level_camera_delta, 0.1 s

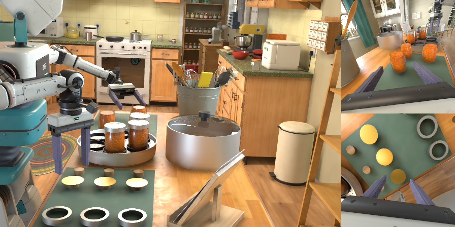R -274 484 1149, 0 100 1, -66 1 -76, 84. L -160 474 1880, 46 34 -82, -87 0 -49, 108. Camera 561, 1 26 97, 100 -5 0

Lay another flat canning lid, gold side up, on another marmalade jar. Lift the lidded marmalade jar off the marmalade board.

R500500500500500500500 L500507499500499500500
